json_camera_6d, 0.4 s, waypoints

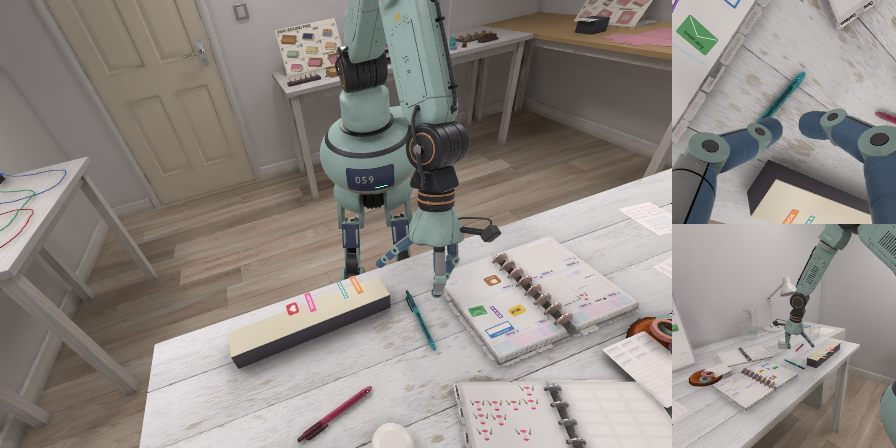R 182 110 607, 9 94 34, -91 21 -35, 80, tips 0 -10 148, 18 10 147, -98 57 127. Base. Camera 1353, -14 -77 -62
{"arm": {"position": [0.182, 0.110, 0.607], "rotation": [0.395, 0.280, -0.875, -0.915, 0.209, -0.346], "gripper": 0.080, "thumb": [0.000, -0.010, 0.148], "index": [0.018, 0.010, 0.147], "middle": [-0.098, 0.057, 0.127]}, "base": [0.000, 0.000, 0.000]}

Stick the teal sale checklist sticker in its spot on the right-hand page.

{"arm": {"position": [0.102, 0.091, 0.646], "rotation": [0.688, 0.014, -0.726, -0.700, 0.277, -0.658], "gripper": 0.080, "thumb": [0.000, -0.010, 0.148], "index": [0.018, 0.010, 0.146], "middle": [-0.098, 0.057, 0.127]}, "base": [0.000, 0.000, 0.000]}
